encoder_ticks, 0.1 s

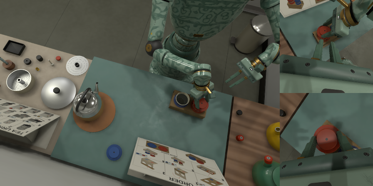R joints 54 10 -47 91 65 -102 -132, 578 -12 109, 42 30 -86, 57 -82 0, 56. L joints 57 36 -40 118 -142 91 -25, 512 82 233, 38 -60 -70, -85 -53 0, 19. Torso joints 297. Base. Camera 862 -373 1019, -34 3 -94, -3 100 5
2664,2167,1512,3089,2783,889,543,56,2691,2459,1595,3392,433,3088,1759,19,297,0,0,2048

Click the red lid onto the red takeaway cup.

2655,2169,1507,3080,2767,913,530,54,2691,2459,1595,3392,433,3088,1759,19,297,0,0,2048
